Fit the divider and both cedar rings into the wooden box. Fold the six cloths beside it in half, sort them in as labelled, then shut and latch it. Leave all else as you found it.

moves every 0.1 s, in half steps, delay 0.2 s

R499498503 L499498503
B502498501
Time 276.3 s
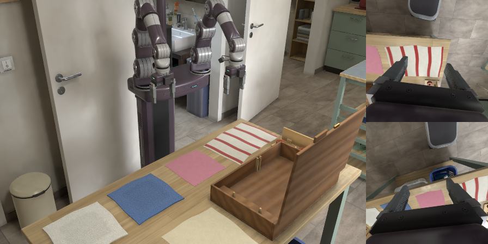C528 R477683644500600501580500560094e454586697 L564685675499600501580500560094e540594730

B508491503
B516482506
B525474509
B532467511
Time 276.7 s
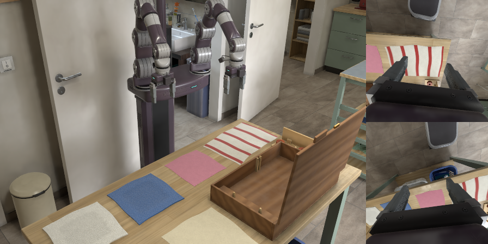C528 R477682641499600500580500560094e454586692 L564684673499600500580500560094e539594726

B538460514
B542455516
B545453517
B546452517
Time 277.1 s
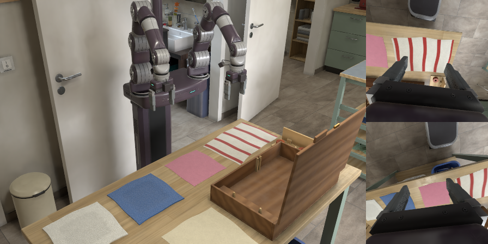C528 R477683618499600501577500564094e452586669 L563684653499600501577500563094e536594707

B546451517
B544453516
B541457515
B536462513
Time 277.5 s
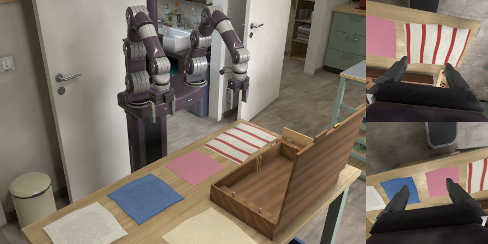C528 R479683590499600501574500567094e451586640 L562685629499600501574500567094e534594682

B530468511
B523475508
B515484505
hold
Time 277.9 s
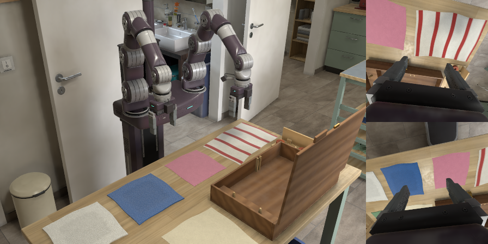C528 R481683570499600501572500570094e452586621 L563685613499600501572500570094e532594665

hold
hold
hold
hold
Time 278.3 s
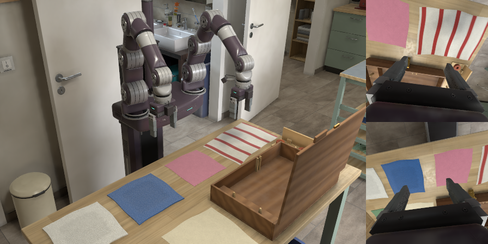C528 R481682570499600501571500570094e452586619 L563684612499600501571500570094e532593663

hold
hold
hold
hold
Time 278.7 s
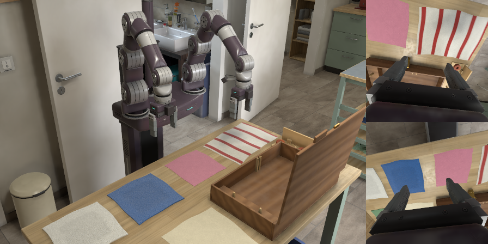C528 R481683569499600501572500570094e452586618 L563685611499600501572500570094e533594663

L512496496490500489500
L525496487479500481500
L529494486475500477500
L529492486475500477500
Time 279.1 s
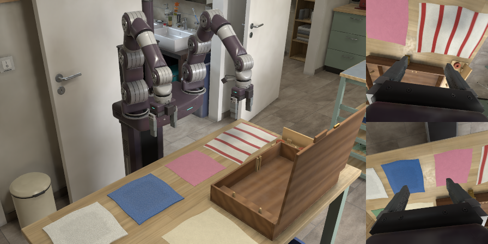C528 R481683569499600501572500570094e452586618 L566684610506600494572500570094e531593665

L529492486477500476500
L529492486477500476500
L530490485474500475500
L529490487474500475500
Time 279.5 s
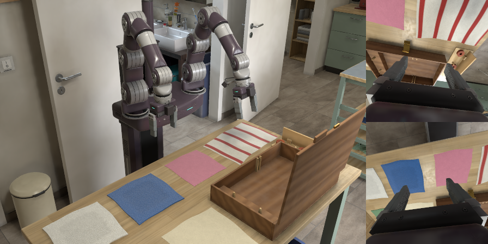C528 R481683569499600501572500570094e452586618 L573683606525594475572500570094e529591669

L529490487477500476500
L529490486477500476500
L526488485475500477500
L522488486476502479500
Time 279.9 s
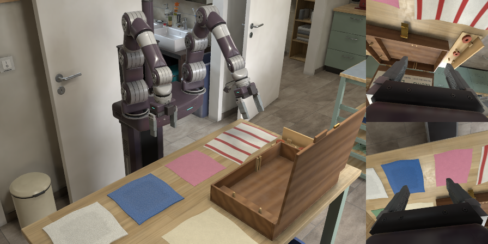C528 R481683569499600501572500570094e452586618 L579682603538584461571500570094e528591672

L514492493484502486500
hold
hold
hold
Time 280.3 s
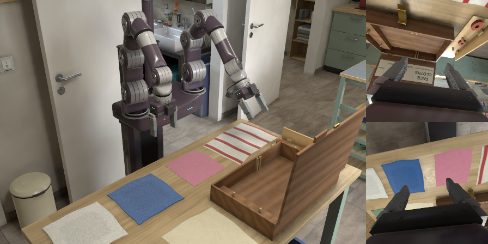C528 R481683569499600501572500570094e452586618 L582681601546574451572501569094e526596676

L531508509504500504500
L563518518508500507500
L570522518508498507500
L559516515507498505500
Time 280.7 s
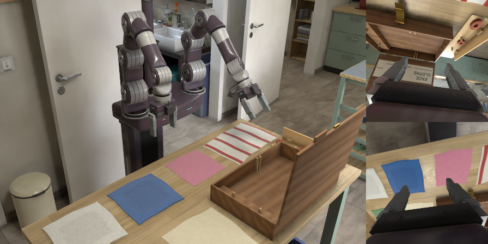C528 R481683569500600501572500570094e452586618 L588682602544577453572501569094e531593671

L549510513506500504500
Re500500500 L547506514506500504500e533510490
L561508518508500507500
L576518522508502512500
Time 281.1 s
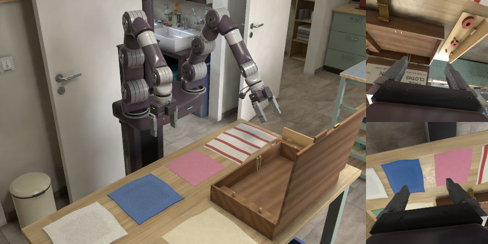C528 R481683569500600501572500570094e452585618 L599686605542580458571499570094e540592666

L587516521508502512500
L586526524512500510500
L585524522511500508500
L579522523511500508500
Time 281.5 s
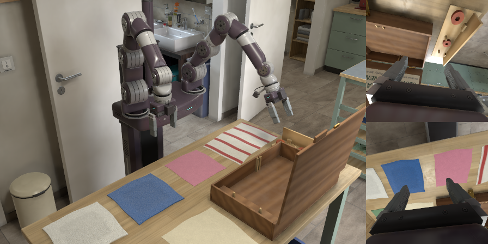C528 R481683569500600501572500570094e452586618 L616691609534587464572501569094e552600664

L551514517
L520504508503498501500
hold
hold
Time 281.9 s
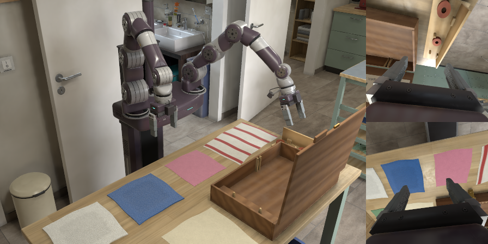C528 R482683569499600501572500570094e452586618 L628695612530590468572501569094e561606663

hold
hold
L498498501
hold
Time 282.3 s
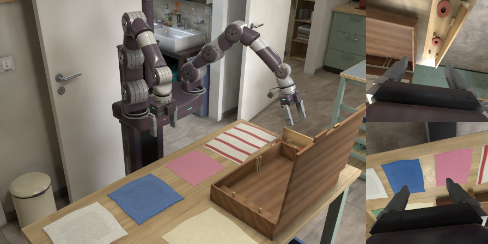C528 R481683569499600501572500570094e452586618 L627694612530590468572500570094e561606663

L496496502
hold
hold
hold
L501498502
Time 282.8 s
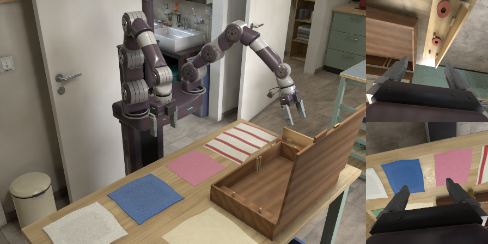C528 R481683569499600501572500570094e452586618 L627694612530590468572500570094e560606663

L503498505 B499500498
L505498511500498500500 B497501494
L510498515500496500500 B496501491
L513496520500494500500 B495501488
L516498523500494500500 B494501486
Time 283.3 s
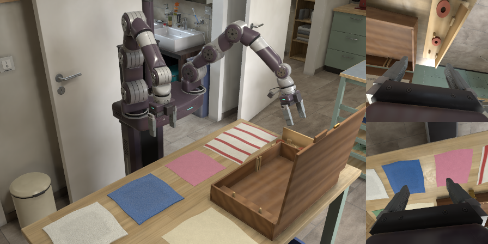C528 R479683570499600501573500569094e450586620 L627694612530590468572500570094e560606663

L520498526500494500500 B492502483
L523498531500492500500 B491502481
L526498534499492498500 B491502479
L527498536499490498500 B490502478
